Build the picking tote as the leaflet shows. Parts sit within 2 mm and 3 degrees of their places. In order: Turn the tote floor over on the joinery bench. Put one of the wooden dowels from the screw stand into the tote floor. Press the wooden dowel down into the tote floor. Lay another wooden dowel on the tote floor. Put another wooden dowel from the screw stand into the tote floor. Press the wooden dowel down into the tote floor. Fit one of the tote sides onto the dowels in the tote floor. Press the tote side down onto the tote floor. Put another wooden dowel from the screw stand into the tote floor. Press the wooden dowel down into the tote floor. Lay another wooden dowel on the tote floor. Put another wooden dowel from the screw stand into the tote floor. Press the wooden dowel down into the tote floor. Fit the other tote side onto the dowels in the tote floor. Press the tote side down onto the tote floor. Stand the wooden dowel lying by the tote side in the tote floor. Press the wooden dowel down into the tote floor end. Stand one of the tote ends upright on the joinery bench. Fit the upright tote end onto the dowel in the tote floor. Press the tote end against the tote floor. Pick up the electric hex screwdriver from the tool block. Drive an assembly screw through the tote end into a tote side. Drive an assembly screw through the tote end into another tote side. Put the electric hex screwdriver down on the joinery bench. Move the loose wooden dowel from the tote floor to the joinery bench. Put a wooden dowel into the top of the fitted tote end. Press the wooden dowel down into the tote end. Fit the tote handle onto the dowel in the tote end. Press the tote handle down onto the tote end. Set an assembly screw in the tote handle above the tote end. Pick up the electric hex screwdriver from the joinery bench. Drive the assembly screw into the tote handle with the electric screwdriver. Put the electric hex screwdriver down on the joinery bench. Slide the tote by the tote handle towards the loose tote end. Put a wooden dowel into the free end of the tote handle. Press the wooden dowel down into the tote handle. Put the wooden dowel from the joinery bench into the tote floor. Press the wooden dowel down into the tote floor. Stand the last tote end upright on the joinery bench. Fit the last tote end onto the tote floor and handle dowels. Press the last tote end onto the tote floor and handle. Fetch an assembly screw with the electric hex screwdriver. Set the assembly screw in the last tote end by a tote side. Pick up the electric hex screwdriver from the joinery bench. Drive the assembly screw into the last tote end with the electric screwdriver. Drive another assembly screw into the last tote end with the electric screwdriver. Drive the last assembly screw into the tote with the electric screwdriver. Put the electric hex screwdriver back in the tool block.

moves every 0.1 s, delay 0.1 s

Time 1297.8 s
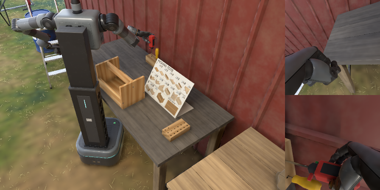C541 R517765743560545434574498567034t503521622i526570625m506573625r485576621e479723672 L294795736522597490457500410000t537437603i525457564m506459565r487462559e265684661

hold
hold
hold
hold
hold
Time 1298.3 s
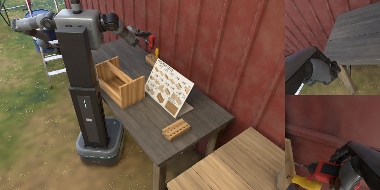C541 R517765743560545434574498567034t503521621i526570624m506573625r485576621e479723671 L294795736522597490457500410000t537437603i525457564m506459565r487462559e265684661

hold
hold
hold
hold
hold
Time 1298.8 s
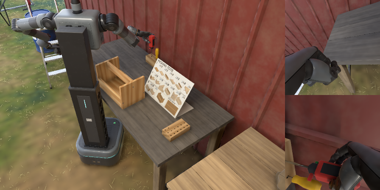C541 R517765743560545434574498567034t503521621i526570624m506573625r485576621e479723671 L294795736522597490457500410000t537437603i525457564m506459565r487462559e265684661

hold
hold
hold
hold
hold
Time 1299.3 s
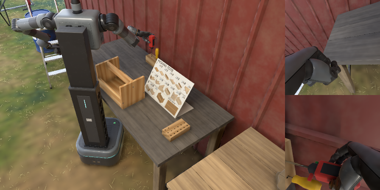C541 R517765743560545434574498567034t503521621i526570624m506573625r485576621e479723671 L294795736522597490457500410000t537437603i525457564m506459565r487462559e265684661

hold
hold
hold
hold
R501496499t517549479i498471489r501492499
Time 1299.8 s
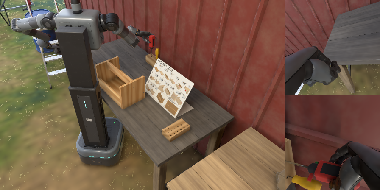C541 R517765743560545434574498567034t503521621i526570624m506573625r485576621e479723671 L294795736522597490457500410000t537437603i525457564m506459565r487462559e265684661

R501492499t515544483i498474491m500484494r501493499
R501488500t513540486i498477492m500486495r501494499
R500487500t512537488i498478493m500487496
R500491500t511535489i498479493
Rt509534490i498480494m500488496r500496499
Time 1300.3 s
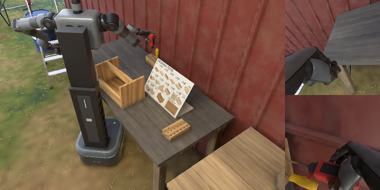C541 R517762742560545434575498567035t506520622i526571625m506573624r485575621e480723671 L294795736521597490457500410000t537437603i525457564m506459565r487462559e265684661

Rt508533490 L500500500
R499499501t507532491m500489497
Ri499481495
hold
R500499499t506531492
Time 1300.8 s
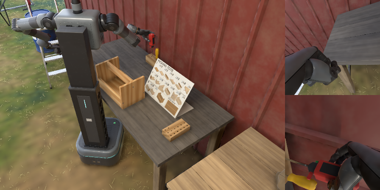C541 R517761743560545434575498567036t506520622i526571625m506573625r485574621e480723671 L294795736521597490457500410000t537437603i525457564m506459565r487462559e265684661

hold
R500499499i499482495
R499499497502500501500m500490497
R498500495504500502500
R498500493504500503500
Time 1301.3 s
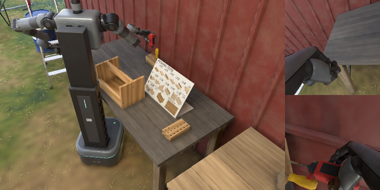C541 R517761742560547435575498567036t505519622i526570625m506572625r485574621e481723670 L294795736521597490457500410000t537437603i525457564m506459565r487462559e265684661

R497500493504500503500
R498500496
R499501499t506531492i499483495
R500502501
R499502501
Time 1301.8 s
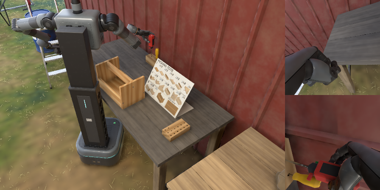C541 R516762740558552437575497566036t504519622i526570625m506573625r485575621e482724666 L294795736521597490457500410000t537437603i525457564m506459565r487462559e265684661

R499501500
hold
R500499499
hold
hold
hold
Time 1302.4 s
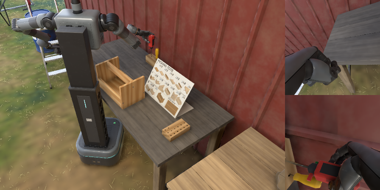C541 R516763740558552437575497567036t504519622i526570625m506573625r485575621e482724666 L294795736521597490457500410000t537437603i525457564m506459565r487462559e265684661

Rt506531492i499483495r501497500
R500500501
hold
R500499502
R500499502
R500500501
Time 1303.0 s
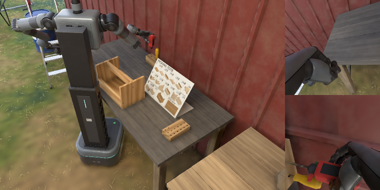C541 R516763741558552437575497566035t503520622i526570625m506573625r485576621e482724667 L294795736521597490457500410000t537437603i525457564m506459565r487462559e265684661

hold
hold
hold
R500499500
R501500501
hold
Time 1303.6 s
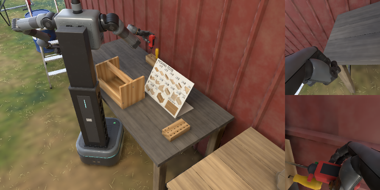C541 R516763741558552437575497567035t503520622i526570625m506573625r485576621e481724667 L294795736521597490457500410000t537437603i525457564m506459565r487462559e265684661

R501500500
R501500500
R501500500
R501499501
R501499501
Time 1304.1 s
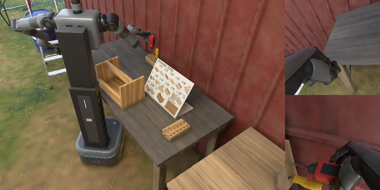C541 R517764741558552437575497566035t503520622i526570625m506573625r485576621e481724668 L294795736521597490457500410000t537437603i525457564m506459565r487462559e265684661

R501499501
R501500501
R501500501
R501500501
R501500501
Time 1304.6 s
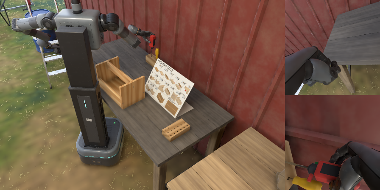C541 R518764742558552437575497566035t503520622i526570625m506573625r485576621e481724668 L294795736521597490457500410000t537437603i525457564m506459565r487462559e265684661

R501500500
hold
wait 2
R499500500
R499502499
R499503499
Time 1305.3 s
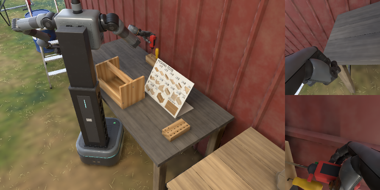C541 R518765742558552437575497567035t502520621i526570625m506573625r485576621e481724668 L294795736521597490457500410000t537437603i525457564m506459565r487462559e265684661

R499504499
R498505498500500499500
R497506497501500498500
R497504497502500497500
R495502497502500497500
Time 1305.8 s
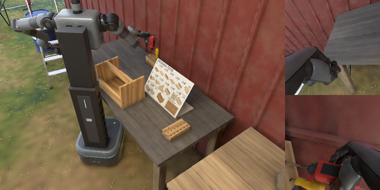C541 R517767741559551438574494567035t502520621i526569625m506573625r485576621e480725668 L294795736521597490457500410000t537437603i525457564m506459565r487462559e265684661

R495501497501500497500
R495501498501500497500
R497501499
Rt509530493r501495499
hold
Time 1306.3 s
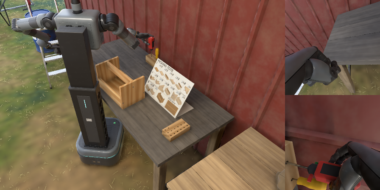C541 R516768740562550439574490566035t502520621i526569625m506573625r485576621e479726667 L294795736521597490457500410000t537437603i525457564m506459565r487462559e265684661

hold
R500501499
R500503499
R500504499
R500504500
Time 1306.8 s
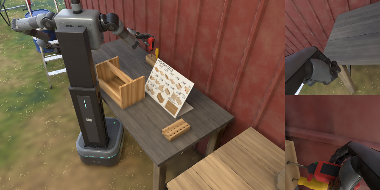C541 R516770740562550439574490566035t503519622i526570625m506573625r485575621e479726667 L294795736521597490457500410000t537437603i525457564m506459565r487462559e265684661

R500507500
R499508500
R499509500
R500509500
R500509500
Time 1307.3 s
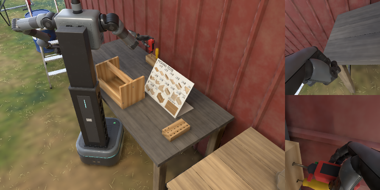C541 R516774740562550439574490566035t503519622i526570625m506573625r485575621e477726668 L294795736521597490457500410000t537437603i525457564m506459565r487462559e265684661

R500508500
R499507500
R500505500
R500504500
R500503499
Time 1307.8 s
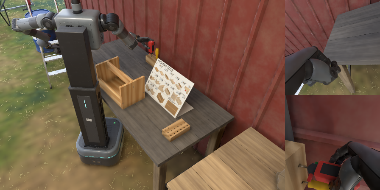C541 R516778740562550439574490566035t503519622i526569625m506573625r485575621e476727669 L294795736521597490457500410000t537437603i525457564m506459565r487462559e265684661

R499502499
hold
R500499500
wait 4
R499498501
hold
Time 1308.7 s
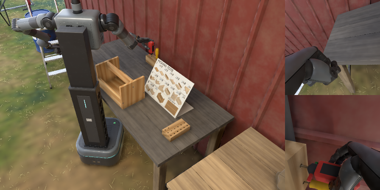C541 R516779740562550439574490566035t503519622i526569625m506573625r485575621e475727669 L294795736521597490457500410000t537437603i525457564m506459565r487462559e265684661

R499499500
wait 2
R500500500t503516497i500492498m500495498r500498500
Rt499500500i500499500m500499500r500499500
Rt500499500i500501500m500501500r500501500
Rt500499500i500502500m500502500r500502500
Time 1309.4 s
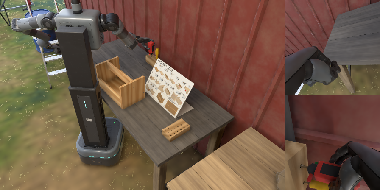C541 R516780740562550439574490566038t503517622i526570625m506573625r485576621e475727669 L294795736521597490457500410000t537437603i525457564m506459565r487462559e265684661

Rt500499500i500502500m500503500r500503500
Rt500498500i500503500m500503500r500503500
Rt505493501i501509500m500508500r499508500
Rt509490501i501513500m500512500r499513500
Rt510489501i501515500m500513500r499514500
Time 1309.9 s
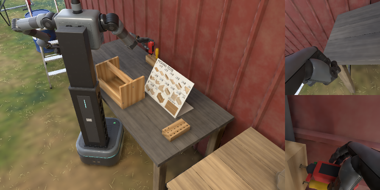C541 R516779740562550439574490566050t506512622i526578625m506580625r484583621e475727669 L294795736521597490457500410000t537437603i525457564m506459565r487462559e265684661

Rt508493501m500508500r499507500
Rr500501500
Rt503499501r500497500
R496496504t502500500
R489490511
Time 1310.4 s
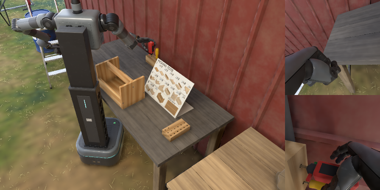C541 R515779740562550439574490566070t516503624i527590625m506590625r483591621e475727669 L294795736522597490457500410000t537437603i525457564m506459565r487462559e265684661

R483486517
R481485519
R480483517
R480480513
R480476509
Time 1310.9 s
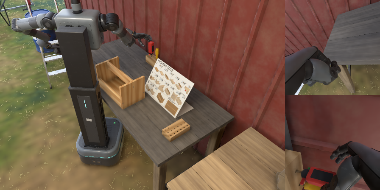C541 R506771749562550439574490566070t517504624i528590625m506590625r484590621e470725676 L294795736522597490457500410000t537437603i525457564m506459565r487462559e265684661

R479472505
R478469503e501495504
R477468503e501495505
R477468503500501500500e495498506
R476469503e485503505
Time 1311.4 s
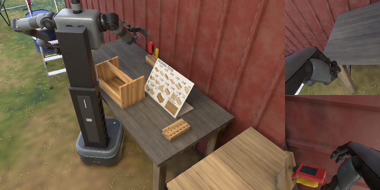C541 R494755752562550439574489567070t517504624i528590625m506590625r484590621e470723679 L294795736522597490457500410000t537437603i525457564m506459565r487462559e265684661

R482475502e481504503
R492488500e488503501
hold
R501501500
hold
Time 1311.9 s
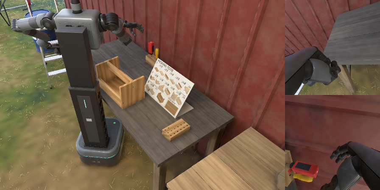C541 R488747752561550439574490566070t517504624i528590625m506590625r484590621e464724680 L294795736522597490457500410000t537437603i525457564m506459565r487462559e265684661

hold
Li500501501
Lt499504505i499506512m500501504r500501501
Lt496525518i499499540m500501521r501503514
Lt490550522i501470559m500473552r500490545
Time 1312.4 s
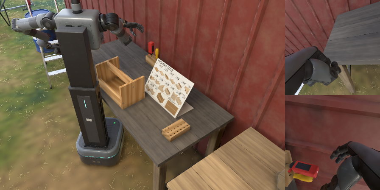C541 R488747752561550439574489566070t517504624i528590625m506590625r484590621e464724680 L294795736522597490457500410000t537447611i524463577m506461572r487464563e265684661

Lt487560513i504439550m500440554r497452559
Lt485549501i505438521m500442534r495436545
Lt488529496i503463500m500462508r495442516
Li501486496m500481499r498473500
Lr499487497
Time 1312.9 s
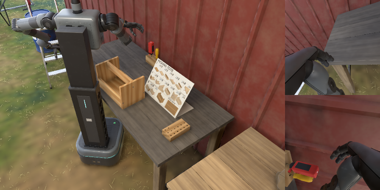C541 R488747752561550439574490566070t517504624i528590625m506590625r484590621e464724680 L294795736522597490457500410095t519511623i529397624m506401625r483401623e265684661

hold
hold
Lr500499500
hold
hold
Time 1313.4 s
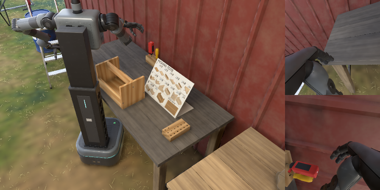C541 R488747752561550439574490566070t517504624i528590625m506590625r484590621e464724680 L294795736522597490457500410096t517513622i529398625m506393624r482393621e265684661

hold
hold
hold
hold
hold
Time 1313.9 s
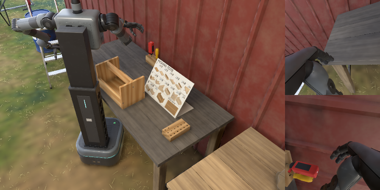C541 R488747752561550439574490566070t517504624i528590625m506590625r484590621e464724680 L294795736521597490457500410096t517513622i529398625m506393624r482393621e265684661

done
